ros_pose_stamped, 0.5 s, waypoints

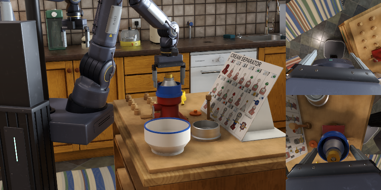R 253 -436 963, 0 0 -100, -59 81 0, 110. L 374 50 1107, 0 0 -100, 0 -100 0, 110. Base. Camera -1249 -820 1328, 92 31 -26, 31 -95 -4
right_pose: {position: {x: 0.2525, y: -0.4364, z: 0.9632}, orientation: {x: 0.309, y: -0.951, z: -0.001, w: 0.001}}
right_gripper: {position: 0.1100}
left_pose: {position: {x: 0.3742, y: 0.0499, z: 1.1068}, orientation: {x: -1.000, y: 0.000, z: 0.001, w: 0.001}}
left_gripper: {position: 0.1100}
base: {forward: 0.0000, left: 0.0000, turn_left: 0.000}

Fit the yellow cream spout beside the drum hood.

right_pose: {position: {x: 0.3218, y: -0.4263, z: 1.0309}, orientation: {x: 0.535, y: -0.845, z: -0.001, w: -0.001}}
left_pose: {position: {x: 0.3736, y: 0.0501, z: 1.1070}, orientation: {x: -1.000, y: 0.000, z: 0.000, w: 0.001}}
base: {forward: -0.0001, left: 0.0000, turn_left: 0.000}
